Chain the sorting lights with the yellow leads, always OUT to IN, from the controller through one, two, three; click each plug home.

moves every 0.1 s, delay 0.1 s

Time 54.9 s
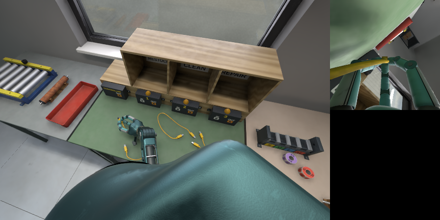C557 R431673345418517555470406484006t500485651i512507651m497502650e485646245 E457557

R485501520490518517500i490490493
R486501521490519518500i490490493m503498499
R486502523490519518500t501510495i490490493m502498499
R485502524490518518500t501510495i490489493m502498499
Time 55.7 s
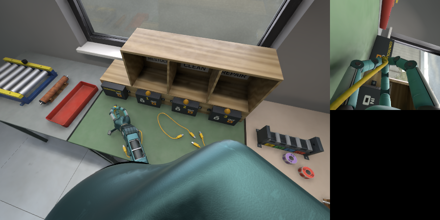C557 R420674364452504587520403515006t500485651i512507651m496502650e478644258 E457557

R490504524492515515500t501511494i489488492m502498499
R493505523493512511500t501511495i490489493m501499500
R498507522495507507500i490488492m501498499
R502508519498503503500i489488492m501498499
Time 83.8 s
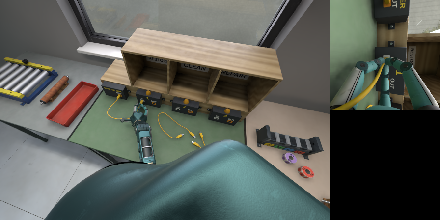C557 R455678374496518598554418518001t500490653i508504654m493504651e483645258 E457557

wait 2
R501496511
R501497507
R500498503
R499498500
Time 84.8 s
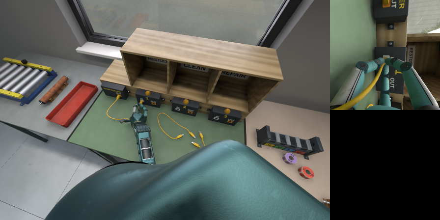C557 R454678373496517598554418517001t500490653i508504654m493504651e483645255 E457557

hold
R500499501500500500500t500504497i496498496m502499499
R500499501499500501500t500496499i504502498m494503501
R500499501498500501500t500490499i510506499m489506502
R500499501498500500500t500489500i511506500m488507502
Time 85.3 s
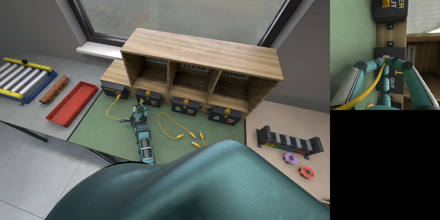C557 R454677373496518598555418517005t500488653i509505652m491505651e483645255 E457557

R501500500498500500500t500491500
R502500498498500501500t500499500i502501500m498501500
R504499496t500497500i503502500m497502500
R506499493499500500500t500498500
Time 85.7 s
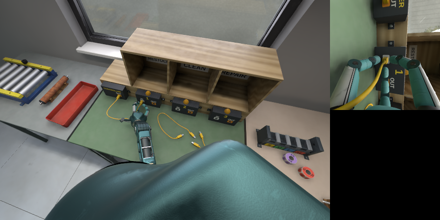C557 R454677373496520598555419519026t500478653i518510653m482511653e483645256 E457557

R509499489
R511497487
R512492486
R511487487
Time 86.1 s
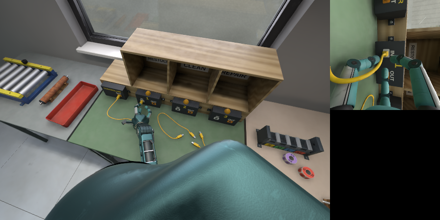C557 R459676368496522598555419520031t500476653i520512652m479512653e484646251 E457557

R510480487
R509475488
R506483492
hold
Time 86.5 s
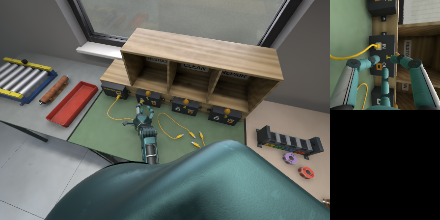C557 R463667363496521598555419520031t500476653i520512652m479512653e486646245 E457557

hold
hold
hold
R500499500
R500495500e500495500
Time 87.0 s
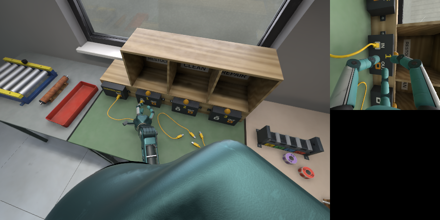C557 R463667362496521598555419520031t500476653i520512652m479512653e486646244 E457557

R500488500e500488500
R500480500e500482500
R500475500e500479501
R500475500e500478501
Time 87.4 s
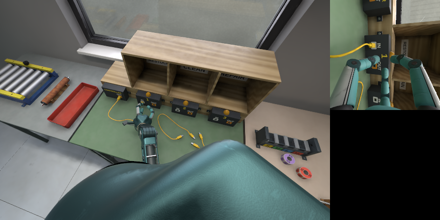C557 R463667362496521598555419520031t500476653i520512652m479512653e486645245 E457557

R500477500e500478500
R500478500e500479500
R500480500e500480500
R500481500e500480500
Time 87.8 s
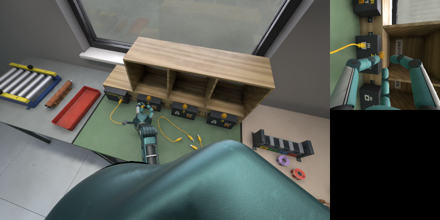C557 R463665362496521598555419520031t500476653i520512652m479512653e486645245 E457557

R500485500e500479499
Re500486499
hold
hold
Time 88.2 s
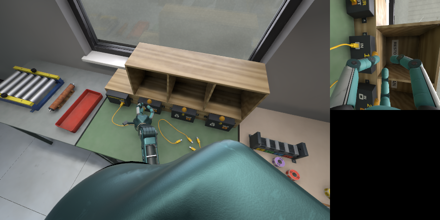C557 R463667362496521598555419520031t500476653i520512652m479512653e486646245 E457557

hold
hold
R508503494495501495500
R516509487490502490500
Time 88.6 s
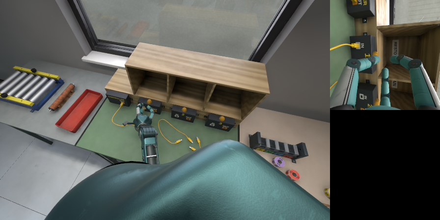C557 R463667362496521598555419520031t500476653i520512652m479512653e486646244 E457557

R522513482487504487500
R526515480485504485500
R529516478482505483500
R531518476481505481500
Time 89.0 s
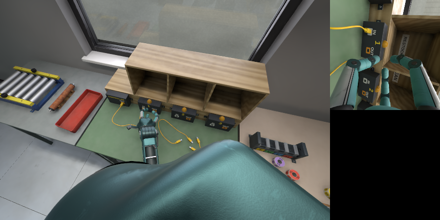C557 R472673355505538592541415533031t500476653i520512652m479512653e486646243 E457557

R532520475480505480500
R533521475480506480500
R533520475480506479500
R533521474479505479500
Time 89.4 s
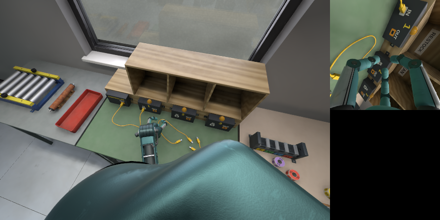C557 R485681345523556579523418552031t500476653i520512652m479512653e486646245 E457557

R532521475480505480500
R531520476481506481500
R529519478482505482500
R526517480483504483500
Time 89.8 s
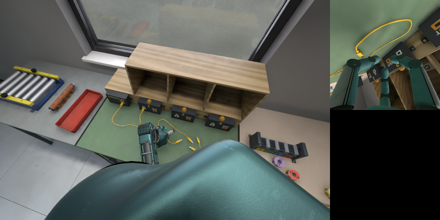C557 R500690334547566559504432573031t500476653i520512652m479512653e485646249 E457557

R522515483486504486500
R517512486489503489500
R510507492493502493500
hold
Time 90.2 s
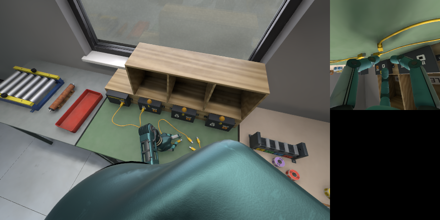C557 R512697325566564539495452587031t500476653i520512652m479512653e484646253 E457557

R500500499
hold
R500501500
R502510503497501501500
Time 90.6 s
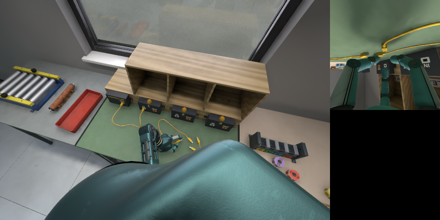C557 R513698324568563537495454589031t500476653i520512652m479512653e484646254 E457557

R504518505494502501500t500503500i498499500m503498500
R504519505494502501500t500503499i497498499m504498499
R502517504495502501500t500507497i492495496m509495496
R501512501t500504500i496498500m504498500
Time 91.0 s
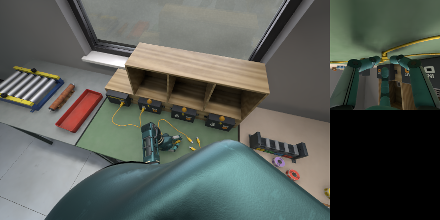C557 R514705325568566530497461592026t500479652i518511652m482510652e483645259 E457557

R500506500t500503501m503498501
R500503500t500501502i500500502
Rt500503501i497498501m503498501
Rt500504500i496498500m504497500
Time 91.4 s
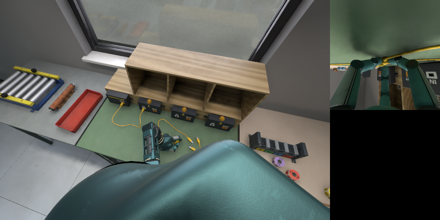C557 R514708326568567529498462593017t500484652i515509652m486508653e483644263 E457557

R500501501t500499500i500500499m505497500
Rm505497500
Ri501500500m505497500
Rt500499500i499500500m501499499
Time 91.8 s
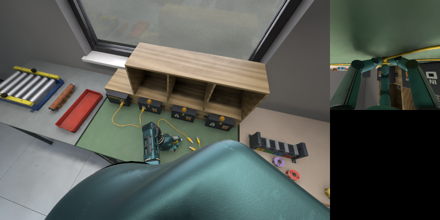C557 R514708325568567529498462593013t500485652i515509652m490506653e483644262 E457557

Rt500505498i492496497m508496495
Rt500506498
hold
Rt500505498i493496496m508495495
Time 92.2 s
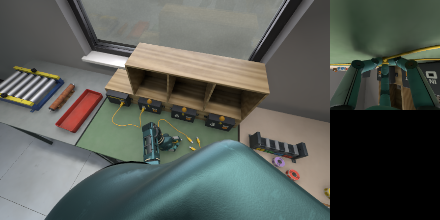C557 R514707326568567529498462592011t500485652i514508652m492505652e483644262 E457557

Rt500506497i492495495m508495495
R499499500500499501500t500507497i491495495m509495495
R498490501503498502500t500508496i490494495m510494494
R495483504506496505500t500509496i489494494
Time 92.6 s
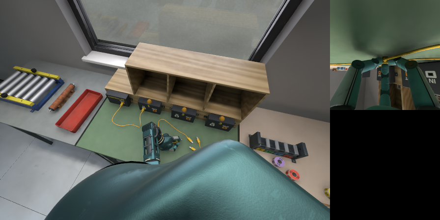C557 R514707326568567529498462592009t500485652i514508652m493504651e483644262 E457557

R490483508510495509500t500510495i488493493m505497497
R486487513514494512500i488492493m504498498
R482493517517493515500t500510495i488492493
R478496519519492518500i488492493
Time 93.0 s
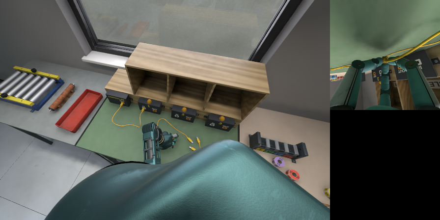C557 R509701331555570546497446584006t500486652i513508652m497502649e485646254 E457557

R477497519519492519500t500511495i488491493
R478498519519491519500t500512494i486490491m505497497
R478498520520491519500t500514493i484489490m507496496
R477498520520492519500t500515492i483488489m508495495
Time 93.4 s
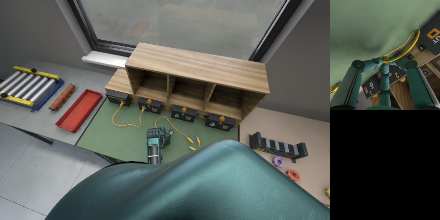C557 R498699340528565571507425566005t500486652i513508651m497502649e486646245 E457557

R477499520519492520500i483487489
R477500520519491520500i483487489m507496496
R477500521520491519500i483487489
R477500521519491519500t501515492i484487489
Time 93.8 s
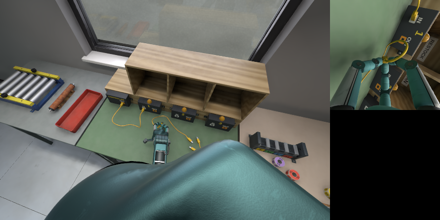C557 R489698348505549587522414547005t500486652i513508651m497502649e486646241 E457557

R477500521519491519500t501515492i484487489
R478501521518492518500t501515491i484486488m506496496
R483503520515493516500t501515491i484486488
R489504520512495512500t501515491i484486488
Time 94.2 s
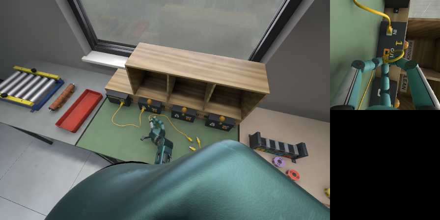C557 R477697358482518597544413524005t500486651i513508651m497502649e487646245 E457557

R496507520507497507500t501515492i485486489m505497497
R499508517503498503500t501511494i489488492m500499500
R500505510t501511494i489488492
Rt501512494i489488492
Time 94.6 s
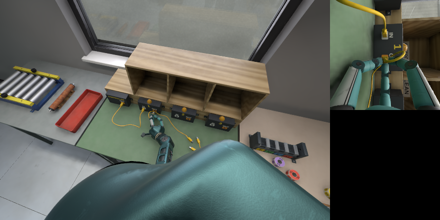C557 R475700366477507597551416518005t500486651i513508651m497502650e489645257 E457557

Rt501512494i489488492
Rt501512494i489488492
Rt501512494i489487492
Rt501512494i489487492
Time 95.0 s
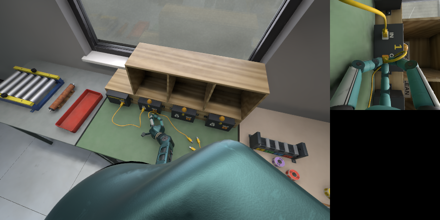C557 R476700366477507597551416518005t500486651i513508651m497502650e489645259 E457557

Rt501512493i489487491
R501500503500502500500t501512493i489487491
R502500506500504499500t501512493i489487491
R502500508t501512494i489487492
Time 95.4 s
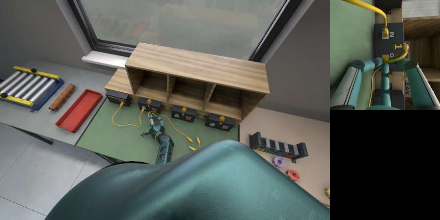C557 R476700367479507598551416517005t500486651i513508651m497502650e489645259 E457557

R502501507t501512494i489487492
R502500507500501500500t501512494i489487492
R502500506t501512494i489487492
R501500504t501512494i489487492
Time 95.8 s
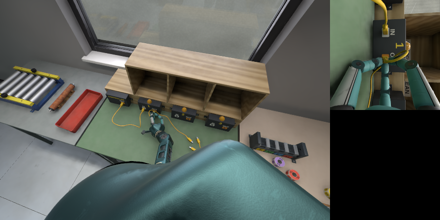C557 R477700370481508598551415516005t500486651i513508651m497502650e489644261 E457557

Rt501514493i487486491
Rt501515492i485484489m503498499
Rt501516491i484483488m505497498
Rt501519489i481482485m508495496
R501500504499503500500t501527482i471477474m518489486
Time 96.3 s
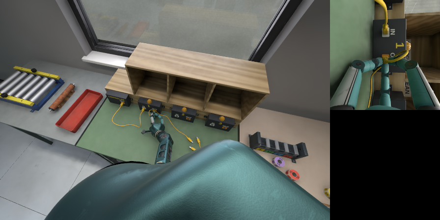C557 R477700370481508598551415516005t500486651i513508651m497502650e489644263 E457557

R500499507499506500500t501529479i468475469m521488482
R499499507499505500500t501529479i468475469m521488483
R499499507t501529479i468475470m520488484
R500499507500501500500t501528481i469475471
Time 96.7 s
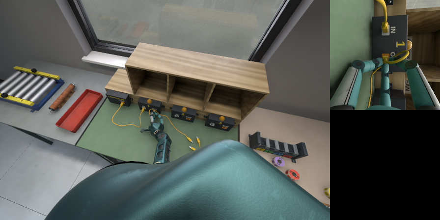C557 R477700372487509599552416514003t500487650i513507651m498501649e488644263 E457557

R500499508t501528481i469475471m519489485
Rt501528481i469475471
Rt501528480i469475470
Rt501528480i469475470m518490486
Rt501528480i469475470
Rt501523485i473481478m514492490
R499499505t500509495i489491493m506497496
R499499502t500499500i500500501m499500500
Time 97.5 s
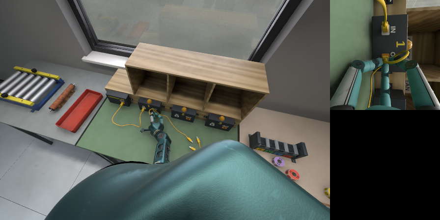C557 R477700372488509599552416514003t500487651i513507651m498501649e488644263 E457557

R500499502499500500500t500499500i501501500
R500499502t500499500i501501500m498501500
R499499501499500500500t500499499i501501499m498501500
R499499500498500500500m498501500
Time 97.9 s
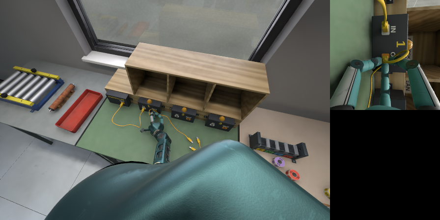C557 R477700371488510599552416515008t500484651i515509651m497502649e488644261 E457557

R498499498498500501500i501501500m498501500
R496499495498501501500i501500500
R494500493498503500500i499499500
R493500491498504500500i498499500
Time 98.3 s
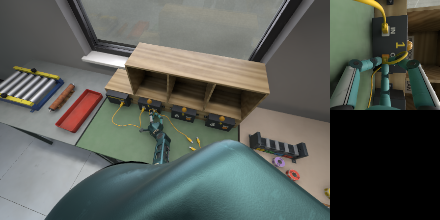C557 R476700370489513599553417517011t500483651i516509651m494503650e487645260 E457557

R492500490498504501500m501499500
R492500490498504501500t500498502i501501502m496503503
R494501493t500500502i499499502
R497500496499501500500t500501502i498499501
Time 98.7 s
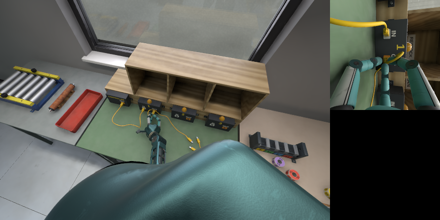C557 R473700366495516599554418516013t500482651i515509652m492505651e486646254 E457557

Rt500504501i496498500
Rt500505500i495497500
Rt500505500
Rt500505500i495497500
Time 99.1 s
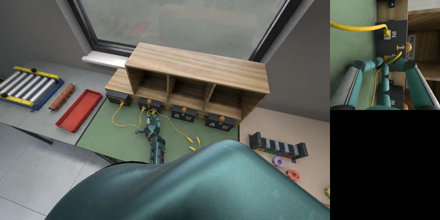C557 R472700366495516599554418516009t500487653i511506653m490506653e486646253 E457557

Rt500505500i495497500
Rt500505500i495497500
R500500500t500506499i494497499
Rt500507499i497499499
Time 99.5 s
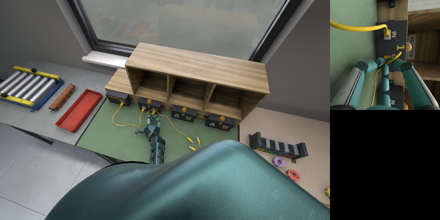C557 R472700366495516599554418516005t500490654i509505654m490506653e486646253 E457557

Rt500509496i489494494m508496496
R501500503500501500500t500516491i480489487m516491490
R502499506500501499500t500511494i485492492m510494495
R503498507t500509496i488493494m503498499
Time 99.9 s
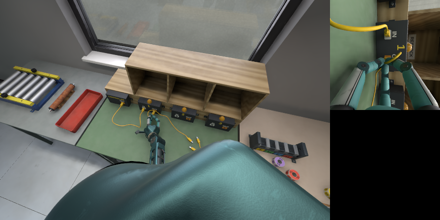C557 R473700366496517598554418516000t500491654i508505654m496502649e486646253 E457557

R503497509t500509496
R504497511
R505497513
R505496515
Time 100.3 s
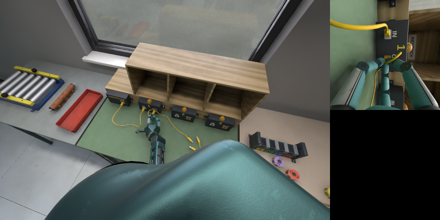C557 R473700367495517598554417517000t500490654i508505654m496502650e486646255 E457557

R505495517
R505495518
R505494519
R505494520
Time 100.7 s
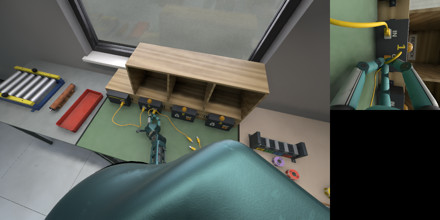C557 R474700369495518598554418518000t500490654i508505654m496502649e487645257 E457557

hold
hold
R503495516
R502496512
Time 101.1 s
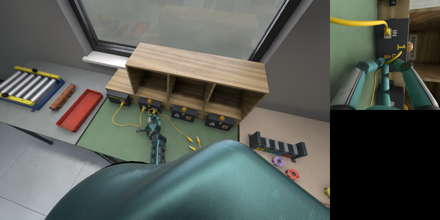C557 R474700369495518598554418518000t500490654i508505654m496502650e487645258 E457557

R501498509
R500499506
R499499503
R499500501
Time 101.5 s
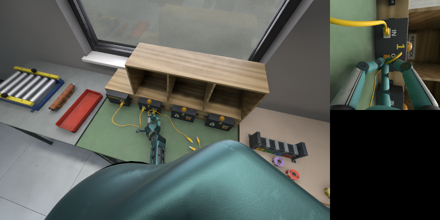C557 R473700367496517598554417517000t500490654i508505654m496502650e486646255 E457557

R500500501
R500500501
hold
hold
R500500502499500500500t500508496i490494494m501500499
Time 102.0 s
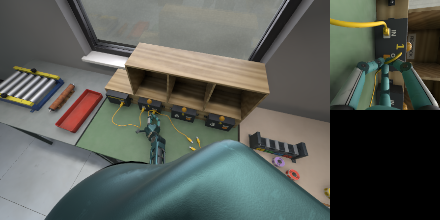C557 R473700367496517599554417516000t500490654i508505654m496502650e486646254 E457557

Rt500500497i498499496m495503501
R500499502498500501500t500491498i507504498m488507502
R500499502498500501500t500489499i510506499m486508503
R500500500498500500500t500488500i511506500
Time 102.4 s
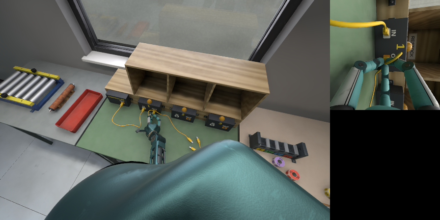C557 R473699367496518598554418517005t500488652i509505653m492505650e486646254 E457557

R501500498498500500500t500498500i503502500m498501501
R504499495t500497500i504502500m496502500
R507498492t500498500
R509499489499500500500
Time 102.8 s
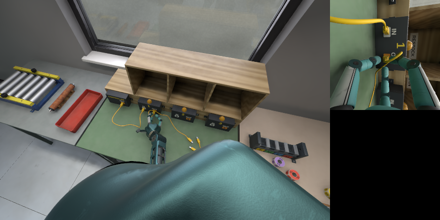C557 R474699366496521598555419519024t500480652i517510652m483510652e486646253 E457557

R511497488i502501500
R511493487
R511487487
R510479487
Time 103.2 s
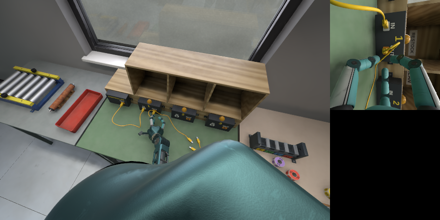C557 R479697360496522598555419520030t500477653i520512652m480512652e486646247 E457557

R509475487
R505483492
hold
hold
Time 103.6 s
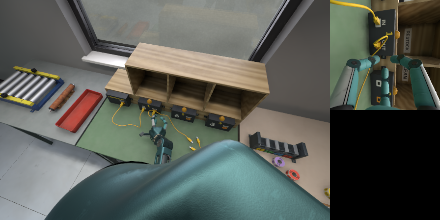C557 R482689356496522598555419520030t500477653i520512652m480512652e486646240 E457557

hold
hold
hold
R500498500
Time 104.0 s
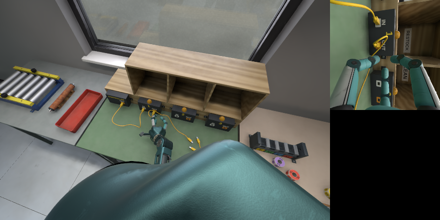C557 R482689356496522598555419520030t500477653i520512652m480512652e486646240 E457557

R500494500e500495500
R500492500e500491500
R500495500
hold
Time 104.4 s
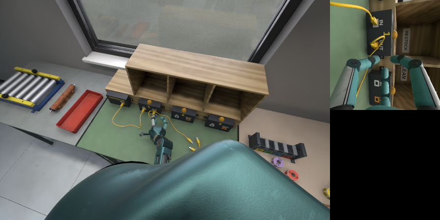C557 R482689356496521598555419520030t500477653i520512652m480512652e486647240 E457557

hold
hold
R501494489495502500500
R502489477489504499500
R503485469484505498500
